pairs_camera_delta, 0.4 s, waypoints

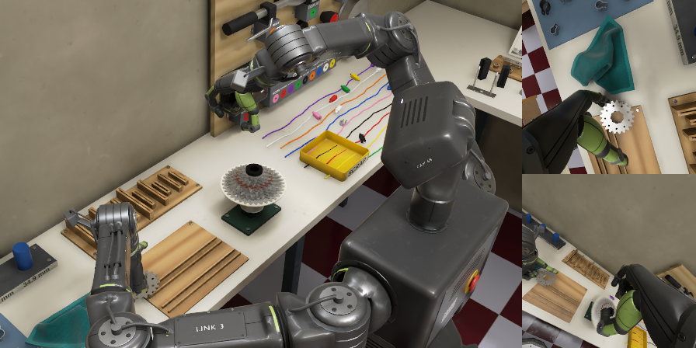R -54 -94 1186, -5 77 63, -77 -43 47, 29, tips 16 17 107, 16 77 108, 6 44 74, -10 40 66, -21 39 60. L -266 208 1311, 20 13 97, 28 -96 7, 96, tips 15 12 123, 24 -105 124, 6 -106 126, -10 -41 66, -21 -39 60. Base. Camera 1067, 5 -77 -63

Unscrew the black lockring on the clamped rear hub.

R: grip=+1 thumb thumb_x=+0 thumb_y=+0 thumb_z=+0 index index_x=+0 index_y=+0 index_z=+0 middle middle_x=+0 middle_y=+0 middle_z=+0 ring ring_x=+0 ring_y=+0 ring_z=+0 little little_x=+1 little_y=+0 little_z=+0 | L: position x=+0 y=+2 z=-2 thumb thumb_x=+0 thumb_y=+0 thumb_z=+0 index index_x=+0 index_y=+0 index_z=+0 middle middle_x=+0 middle_y=+0 middle_z=+0 ring ring_x=+0 ring_y=+0 ring_z=+0 little little_x=+0 little_y=+0 little_z=+0 | base forward=+0 left=+0 turn_left=+0.0
